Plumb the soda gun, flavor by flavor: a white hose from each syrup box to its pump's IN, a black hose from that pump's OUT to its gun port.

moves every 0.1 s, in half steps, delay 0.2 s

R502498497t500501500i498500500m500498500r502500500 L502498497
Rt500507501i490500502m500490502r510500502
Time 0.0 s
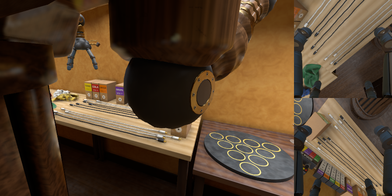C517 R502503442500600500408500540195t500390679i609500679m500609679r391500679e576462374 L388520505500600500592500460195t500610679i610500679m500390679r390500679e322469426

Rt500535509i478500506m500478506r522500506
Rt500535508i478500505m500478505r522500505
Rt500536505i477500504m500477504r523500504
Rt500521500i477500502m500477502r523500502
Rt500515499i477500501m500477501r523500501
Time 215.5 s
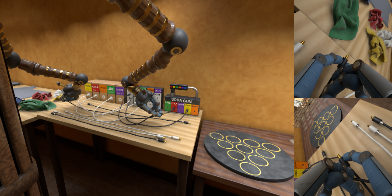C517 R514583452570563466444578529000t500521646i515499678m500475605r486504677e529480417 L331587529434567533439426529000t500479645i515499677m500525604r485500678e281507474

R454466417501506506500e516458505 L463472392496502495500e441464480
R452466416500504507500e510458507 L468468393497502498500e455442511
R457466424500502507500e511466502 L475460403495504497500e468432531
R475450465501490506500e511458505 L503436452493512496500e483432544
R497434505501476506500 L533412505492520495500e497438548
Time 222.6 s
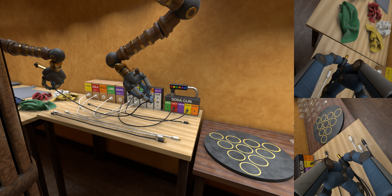C517 R502557436569571483432571518000t500521646i515500678m500475605r486503677e536450420 L331557504452578541440437550000t500479645i514499677m500525604r485500678e264480481

R515500531499470502500 L619498494502528501500e611494587
R518500531499470502500 L619498497502528501500e612496573
R515498531501468503500 L616498495502530501500e609502557
R515498529502468501500 L611498494501530498500e603504544
R513496528502470501500 L611498494501528498500
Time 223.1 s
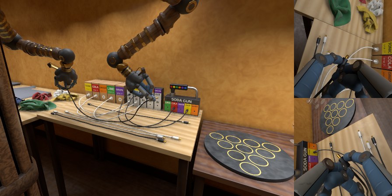C517 R506557445570571501429570498000t500521645i515499678m500475605r486503677e535442422 L361557504462577552455436562000t500479645i515500677m500525605r485500678e291481499

R514496530501470503500 L611500494501528498500
R515498531499470502500e512478482 L612500497501528498500
R516498530499470502500e522492469 L612498497503528499500
R516500530501470503500e529498459 L614498498503530499500
R516498530501468503500e531500453 L612498497501530498500
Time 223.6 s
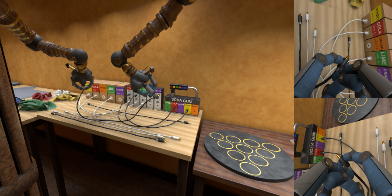C517 R510557455566572520431569477000t500521646i515499678m500475605r486503677e538436419 L392557503477576561473435571000t500479645i514501677m500525604r485498677e318482507

R516498530501468503500e530502450 L612498497501528498500
R514500530502468501500 L610498496501528498500
R515504529502470501500 L611498499501530498500
R514504530501470503500e532518433 L609498502501530498500e540488505
R513508528499468502500e540534414 L609500502501530498500e573478498
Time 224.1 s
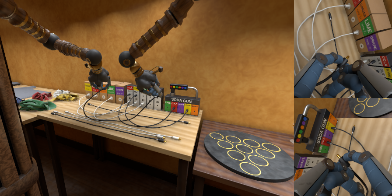C517 R514557464557573538440568459000t500521645i515499678m500475605r486503677e543434410 L424557503493575566493434575000t500479645i514501677m500525605r485498677e343479509

R514510526501468503500e530524429 L610506500503528499500e578470501
R519520534501470503500e522530438 L607514508501530498500
R523530546501474503500e518548440 L599522520499530497500
R524552559502478501500e512586438 L590532528499530497500
R527574565502482501500e499594466 L580540531499528497500
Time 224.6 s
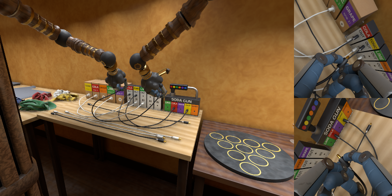C517 R519563475544574551452567443000t500521646i515499678m500475605r486503677e551443391 L455560505511574566514433573000t500479645i514501677m500525604r485498677e361475508

R526588562502484501500e486578503 L573546534497526498500
R524592559500486500500e481564521 L567550537497526498500
R523584556499488502500e479582503 L559548541498524499500
R523572556501490503500e477596485 L551542543499522497500
R520550546502494501500e477574495 L537530541
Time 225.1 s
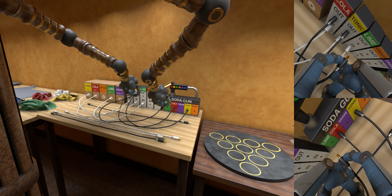C517 R526585492536575556461566436000t500521645i515499678m500475605r486503677e548464389 L477573514525575561531434569000t500479645i514501677m500525605r485498677e371475505

R517528540 L521520540
R515514539 L514514540498502499500
R512512537 L511512538
R507506522 L505506525
hold
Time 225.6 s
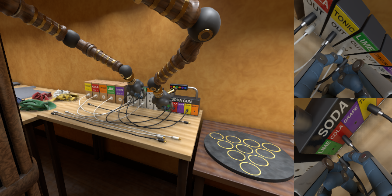C517 R532594504534575557462566435000t500521646i515499678m500475605r486503677e544474392 L485579525529576558535435567000t500479645i514501677m500525604r485498677e374476503

R498496499 L496496499
hold
hold
hold
hold
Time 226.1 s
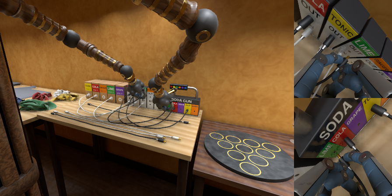C517 R532595505534575557462566435000t500521645i515499678m500475605r486503677e544475392 L486579526530576558535435567000t500479645i514501677m500525605r485498677e374476503

L494498501
hold
hold
hold
hold
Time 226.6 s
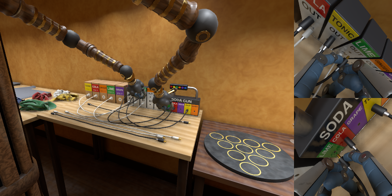C517 R532595505534575557462566435000t500521646i515499678m500475605r486503677e544475392 L485579526530576558535435567000t500479645i514501677m500525605r485498677e373476503

hold
hold
hold
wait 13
R499498504496498502500 L501496503497486501500
R502500511495498504500 L504492508496476502500
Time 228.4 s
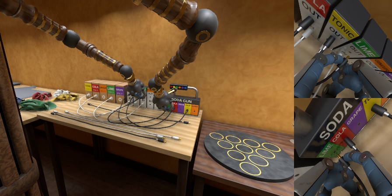C517 R532595505534575557462566435000t500521646i515499678m500475605r486503677e544475392 L485579526530576558535435567000t500479645i514501677m500525604r485498677e373476503

R503500514495498504500 L504494508496476502500
R501500513 L504496508497484501500
R502496511499498502500 L503496507500492500500
R500496507 L501494506
R501496506 L498496506
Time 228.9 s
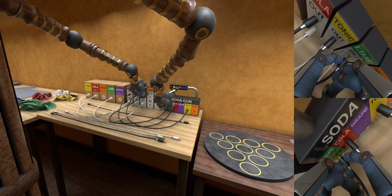C517 R533595509530578555462563433000t500521645i515500678m500476605r486503677e543472397 L487579529519578560524437574000t500479645i514501677m500525605r485498677e380478499

R501496506 L500496507
R501496506
hold
hold
R499494504 L503498507
